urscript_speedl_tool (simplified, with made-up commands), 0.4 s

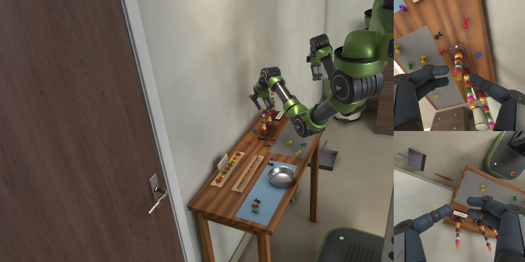R 529 852 1828, 0 100 -1, -4 -1 -100, 25, tips 0 -21 129, 12 20 131, -12 20 130. L 214 918 1661, 1 100 1, -56 0 83, 34, tips 0 26 130, 12 -25 131, -12 -25 131. Base. Camera 1880, -8 51 86, 99 15 0

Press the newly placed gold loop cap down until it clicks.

right: speedl(in_tool([0.000, 0.000, 0.000, 0.00, 0.00, 0.00]), a=5)
right: rq_move(205)
right: set_thumb([0.000, 0.000, 0.000])
right: set_index([0.000, 0.000, 0.000])
right: set_middle([0.000, 0.000, 0.000])
left: speedl(in_tool([-0.017, -0.034, -0.097, 0.01, 0.01, -0.05]), a=5)
left: rq_move(134)
left: set_thumb([0.000, 0.012, 0.010])
left: set_index([0.000, -0.013, 0.011])
left: set_middle([0.000, -0.011, 0.010])
set_base([0.000, 0.000, 0.000])
